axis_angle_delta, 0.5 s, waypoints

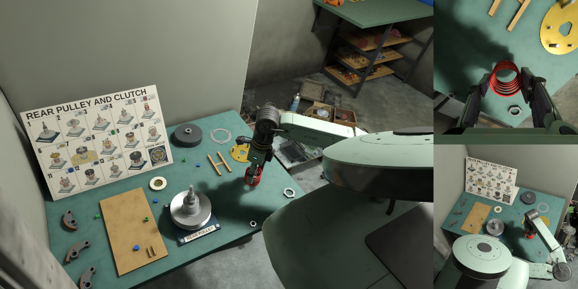R 540 -90 912, 0 0 -100, 56 -83 0, 57. Base. Camera 51 379 1699, 60 -37 -71, -46 -88 7

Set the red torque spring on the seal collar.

position: -1.9 16.1 12.2; rotation: 0.22 0.93 0.29 0.1; gripper: 5.1
